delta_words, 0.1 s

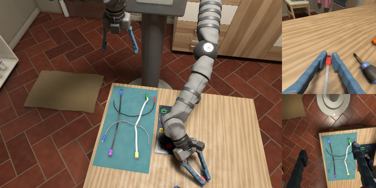R -89 584 615, 0 100 0, 100 0 -8, 124. L 253 826 138, 51 50 -70, -81 0 -58, 12. Camera 843, 0 84 55, 100 0 0

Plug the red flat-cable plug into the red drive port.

R right 0 L left 1 up 6 away 1 tipaway 1 close 12
